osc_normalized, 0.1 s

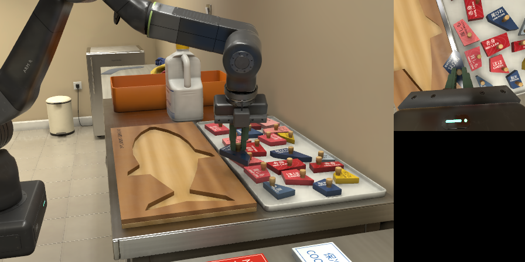R 646 -151 98, 6 31 -95, 98 -21 0, 12. Base. Camera 372 -1033 417, 19 94 -30, 98 -20 -2

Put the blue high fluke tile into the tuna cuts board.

[-0.071, -0.058, 0.002, 0.000, -0.001, 0.234, 1.00, 0.000, 0.000, 0.000]
